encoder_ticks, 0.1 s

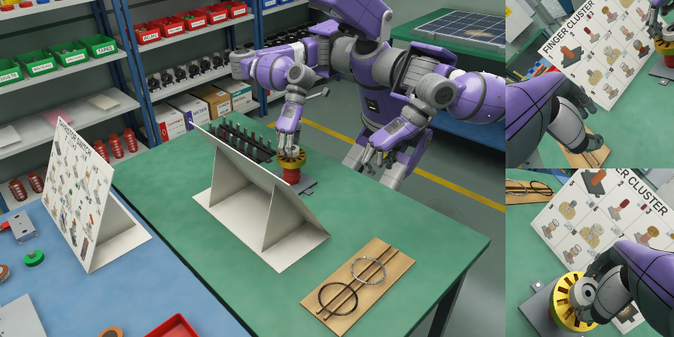R joints 121 31 -82 126 57 -87 74, 461 6 135, 1 -1 -100, 94 34 0, 41, tips 15 18 124, 24 74 125, 6 74 125, -10 42 56. L joints 149 89 -97 124 94 -69 12, 440 305 204, 1 0 -100, -90 43 -1, 33, tips 15 -22 124, 24 -71 125, 6 -71 125, -10 -40 66. Torso joints 339. Base. Camera 1175 740 794, -49 -65 -58, -76 64 -7
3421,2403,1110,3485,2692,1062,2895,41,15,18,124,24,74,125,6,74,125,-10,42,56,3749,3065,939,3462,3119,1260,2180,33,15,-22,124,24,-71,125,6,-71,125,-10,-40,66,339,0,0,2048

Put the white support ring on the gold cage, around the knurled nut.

3415,2403,1106,3486,2684,1064,2897,26,17,39,120,23,62,123,6,62,122,-10,42,56,3749,3065,939,3462,3119,1260,2180,34,15,-22,124,24,-71,125,6,-71,125,-10,-40,66,339,0,0,2048
